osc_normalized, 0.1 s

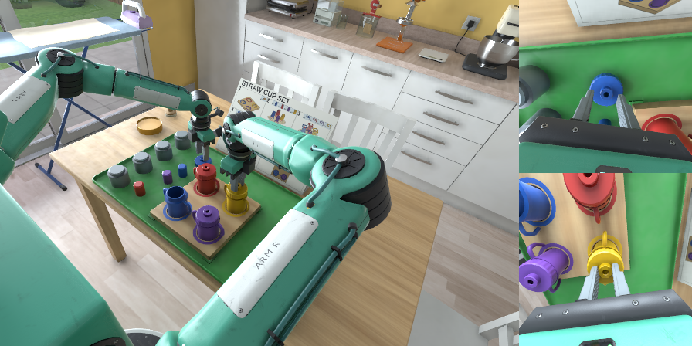R 602 31 129, 1 0 -100, 100 5 1, 23. L 696 281 55, 0 -1 -100, -23 -97 1, 40. Base. Camera 131 -329 721, 63 39 -67, 60 -80 10

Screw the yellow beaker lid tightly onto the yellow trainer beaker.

[0.000, 0.000, 0.000, 0.000, 0.000, 0.000, 0.39, 0.000, 0.000, 0.000, 0.000, 0.000, 0.000, 0.28, 0.000, 0.000, 0.000]
